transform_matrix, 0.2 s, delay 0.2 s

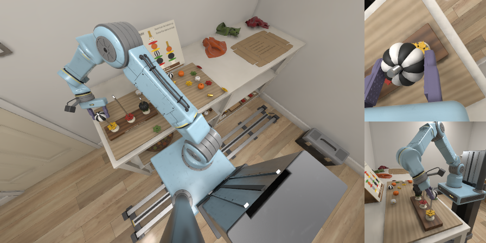R 482 323 180, -49 23 -84, 42 91 0, 52. Camera -8 147 702, 37 -27 -89, -58 -81 0
matrix: -0.759 0.424 -0.494 0.482 0.353 0.906 0.235 0.323 0.547 0.004 -0.837 0.180; gripper: 0.052

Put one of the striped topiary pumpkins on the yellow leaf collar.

matrix: -0.760 0.425 -0.492 0.482 0.354 0.905 0.235 0.323 0.545 0.004 -0.839 0.110; gripper: 0.042
